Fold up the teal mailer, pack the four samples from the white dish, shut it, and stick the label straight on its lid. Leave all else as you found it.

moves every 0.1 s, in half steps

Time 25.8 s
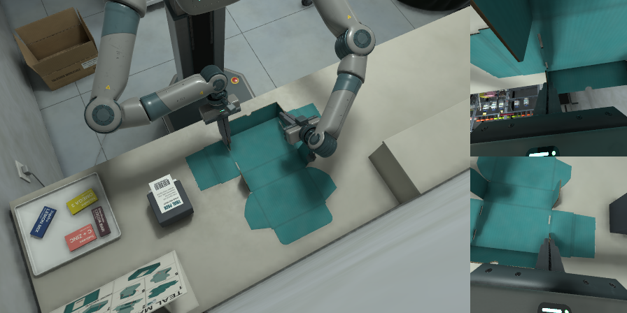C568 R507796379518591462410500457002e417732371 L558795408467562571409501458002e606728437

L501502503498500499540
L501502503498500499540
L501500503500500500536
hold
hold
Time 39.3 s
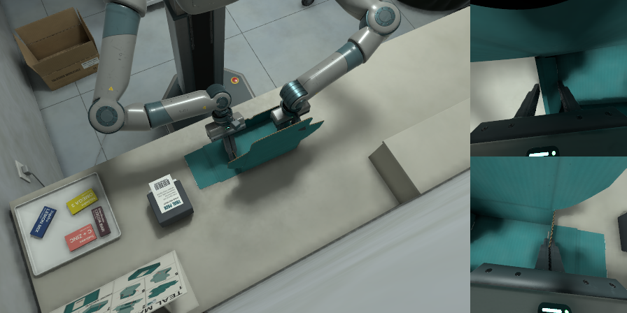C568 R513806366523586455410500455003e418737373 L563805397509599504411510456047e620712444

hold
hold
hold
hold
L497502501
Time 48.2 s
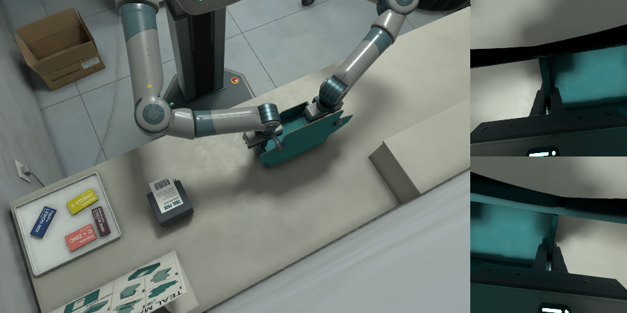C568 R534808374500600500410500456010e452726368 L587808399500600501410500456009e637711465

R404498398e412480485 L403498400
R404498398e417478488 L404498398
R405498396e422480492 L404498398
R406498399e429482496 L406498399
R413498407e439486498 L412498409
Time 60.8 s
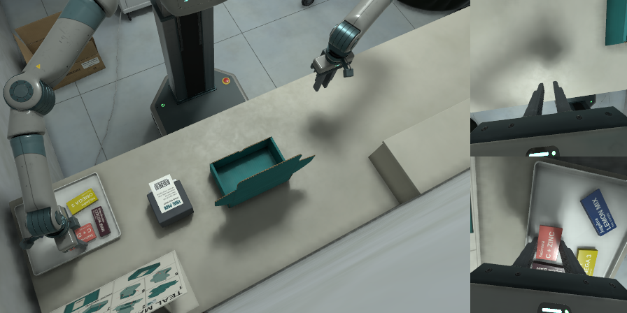C568 R386808295500600500451500587055e372716376 L590775426500600500410500456024e638694495

R526406511e478450503
R551370520500496500500
R577374533500488500500
R608404545502470500500
R631438553502452500500
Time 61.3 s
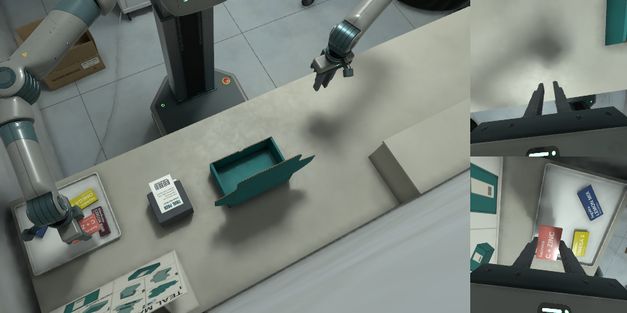C568 R397787299500600499446501584055e365705378 L590775426500600500410500456024e638694495

R648468559502438500500
R657482562502430500500e536498478
R661488563502426500500e547500472
R663490565502424500500e558500467
R663490567502422500500e568504464
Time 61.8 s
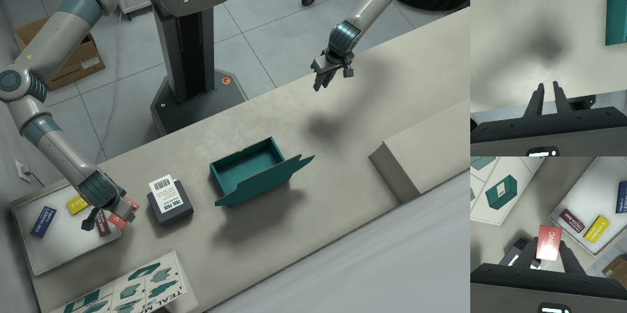C568 R429783311499600500412500548055e372704374 L590775426500600500410500456024e638694495

R661492565502422500500e580506460
R661490565502424498500e584508462
R661492563500424498500e596508460
R661492565500424498500e604508461
R661492563500426500500e613508464
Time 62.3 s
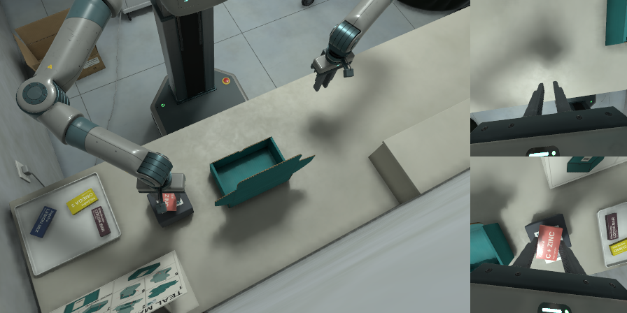C568 R463781324500600500400500493055e389705366 L590775426500600500410500456024e638694495

R659492565500434500500e619506467
R659494565500446500500e626508473
R657498566500462498500e630510478
R657500568502476498500e635512486
R655502568e640508491
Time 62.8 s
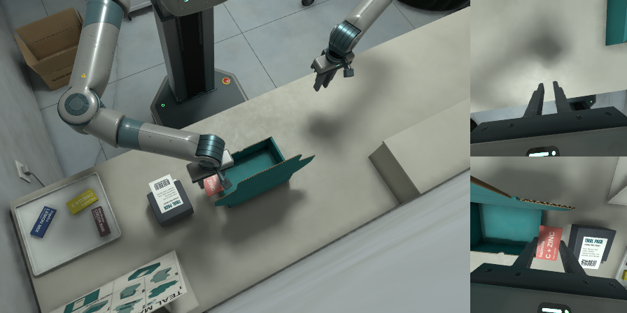C568 R497781337499600500410500457055e415707360 L590776426500600500410500456024e638694495

R655502568
R653504566
R649508567
R630526559
R607550550
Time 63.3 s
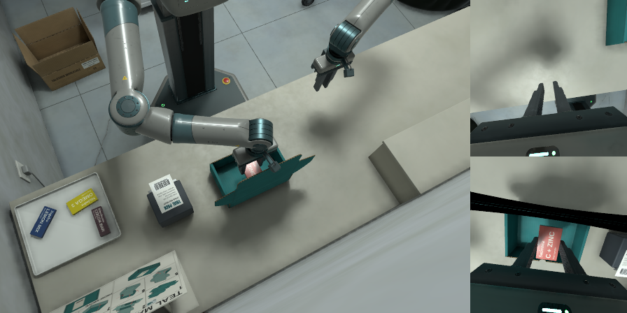C568 R529783351499600501410500456055e445710362 L590776426500600500410500456024e638694495

R568588532498500498500
R536614518e550560526
R511620507
R500602502
R496566500
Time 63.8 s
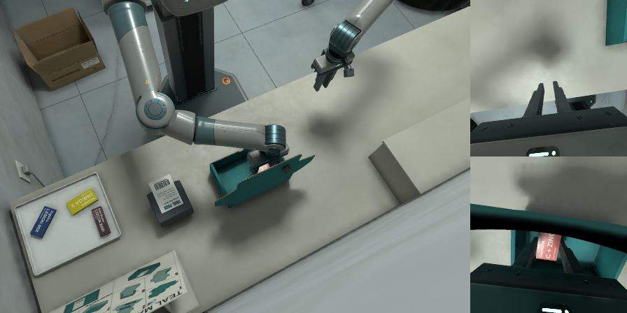C568 R538804355499600501410500456055e455721367 L590776426500600500410500456024e638694495

hold
hold
hold
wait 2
R496498500
R494500499
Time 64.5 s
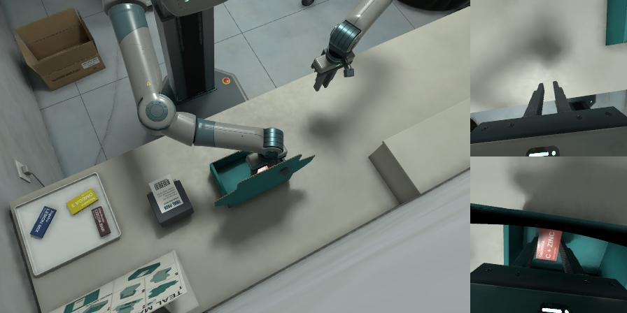C568 R538808355500600500410500456055e455723367 L590776426500600500410500456024e638694495

hold
hold
hold
R496500500500500500510
hold
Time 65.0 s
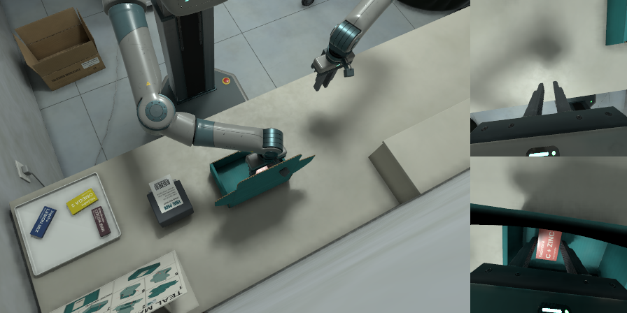C568 R538808355500600500410500456065e455723367 L590776426500600500410500456024e638694495

hold
hold
R498494500
R498452500
R496398500
R483364494e483428476
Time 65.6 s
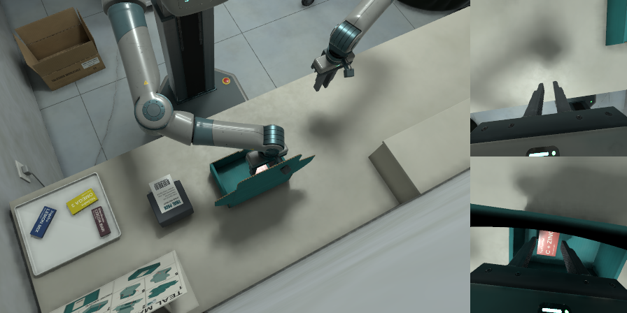C568 R538799355500600500410500456065e454720366 L590776426500600500410500456024e638694495

R462366486e467426474
R426398473e436444473
R390434457e402462474
R360464444e377480479
R345482438e365484484
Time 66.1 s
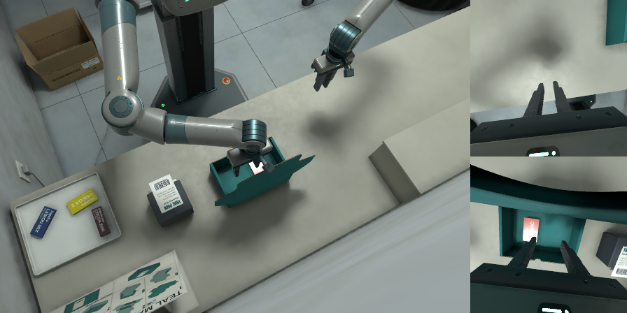C568 R519782347500600500410500456065e437709360 L590776426500600500410500456024e638694495

R337488437
R336492439500504502500
R332494446500516502500
R331498456500530502500
R329504466500546500500e358496529
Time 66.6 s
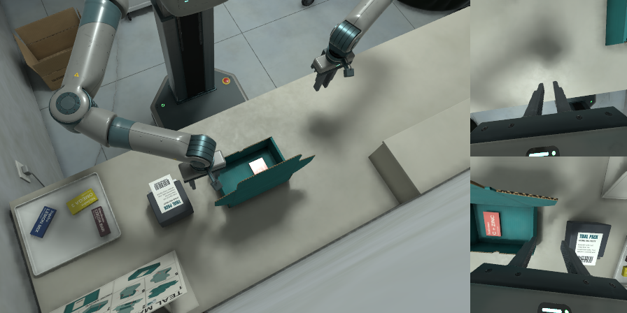C568 R485781335500600500406500465065e407707361 L590776426500600500410500456024e638694495

R326506477500558500500e359494537
R325508485500568500500e362492545
R323510489502572502500e367494552
R323510489502574502500e372494560
R325510489500574502500e383492563
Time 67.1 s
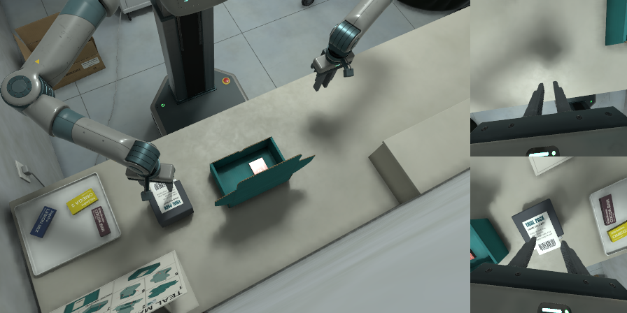C568 R448783331500600500401500514065e376705371 L590775426500600500410500456024e638694495

R325510489500574502500e387488568
R325510489500574500500
R325508489500574500500
R325508489500574500500
R329516488500570502500
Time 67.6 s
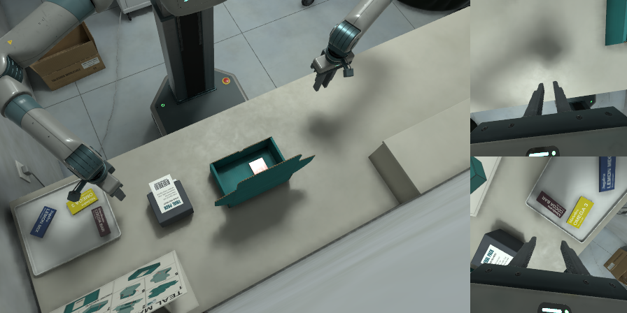C568 R407786328500600500426500567065e350702390 L590775426500600500410500456024e638694495

R333526488500562502500
R347550486500544502500
R363570482498524500500
R404564485498510500500
R447538492
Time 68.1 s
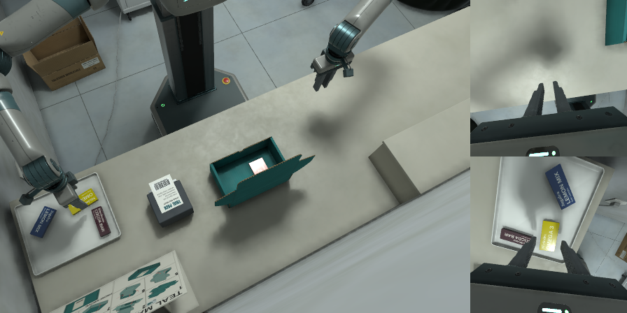C568 R382797325501600501441500581065e344703396 L590775426500600500410500456024e638694495

hold
hold
hold
hold
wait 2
R504498503
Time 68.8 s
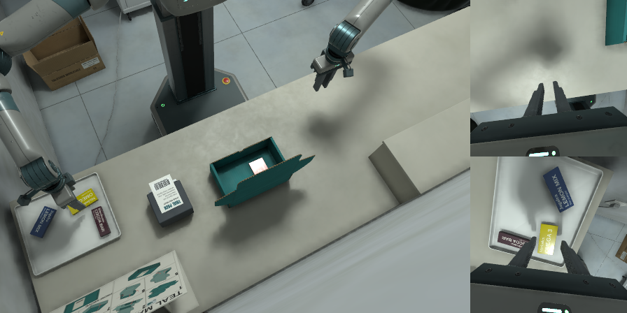C568 R381798325500600500441500581065e344703397 L590775426500600500410500456024e638694495

R507498505
hold
hold
hold
R500500502
